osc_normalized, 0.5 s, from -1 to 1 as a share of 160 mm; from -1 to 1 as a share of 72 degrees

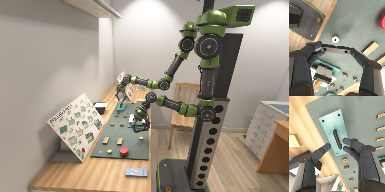R 643 -273 949, 0 0 -100, -97 24 0, 30, tips 0 -24 145, 12 23 146, -12 23 147. L 417 205 944, 0 1 -100, 88 48 0, 65, tips 0 40 145, 12 -44 147, -12 -39 147. Base. Camera 378 1008 1510, 2 -93 -37, -100 -4 3

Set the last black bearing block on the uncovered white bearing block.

[0.000, 0.000, 0.000, 0.000, 0.000, 0.000, 0.53, 0.000, 0.000, 0.000, 0.000, 0.000, 0.000, 0.000, 0.000, 0.000, 0.068, -0.681, 0.231, 0.000, 0.002, -0.148, 0.24, 0.000, 0.003, 0.000, 0.000, -0.008, 0.000, 0.000, -0.005, 0.002, 0.000, 0.000, 0.000]
